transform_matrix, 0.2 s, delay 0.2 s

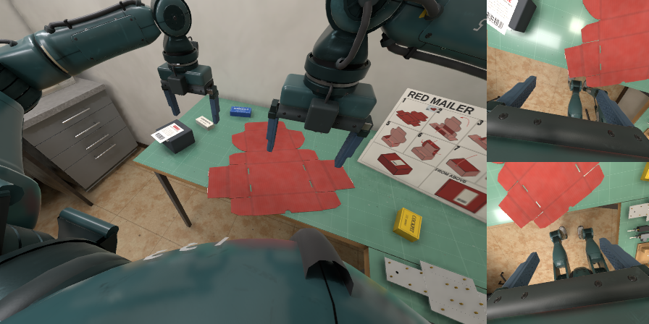R 349 -6 330, 0 0 -100, 0 -100 0, 110. L 448 280 286, 1 0 -100, 1 -100 0, 110. Base. Head 19 48. Camera 100 25 553, 63 22 -74, 32 -95 0
right matrix: 1.000 -0.001 0.004 0.349 -0.001 -1.000 0.001 -0.006 0.004 -0.001 -1.000 0.330; gripper: 0.110
left matrix: 1.000 0.006 0.011 0.448 0.006 -1.000 -0.003 0.280 0.011 0.003 -1.000 0.286; gripper: 0.110
base: 0.000 0.000 0.000
head: 0.330 0.842

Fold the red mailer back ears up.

right matrix: 1.000 -0.001 -0.001 0.352 -0.001 -1.000 0.000 -0.005 -0.001 0.000 -1.000 0.329
left matrix: 1.000 0.006 0.006 0.451 0.006 -1.000 -0.004 0.280 0.006 0.004 -1.000 0.284
base: 0.090 0.004 0.064
